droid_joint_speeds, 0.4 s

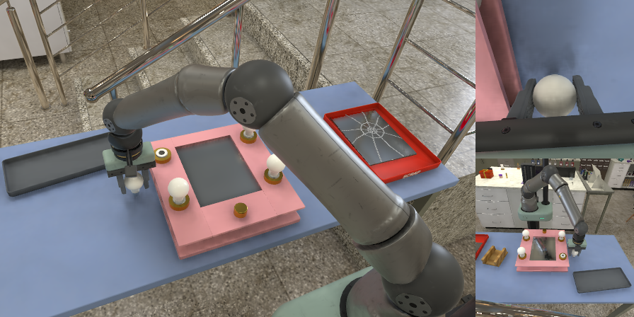R joints -34 52 -1 76 1 52 36, 560 351 898, 0 0 -100, 3 100 0, 46. Torso joints 559. Base. Camera -72 414 1626, 62 -34 -71, -41 -91 8

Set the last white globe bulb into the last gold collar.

[0.00, -0.01, 0.00, 0.00, -0.01, 0.02, 0.00, 0.61, 0.000, 0.000, 0.000, 0.000]
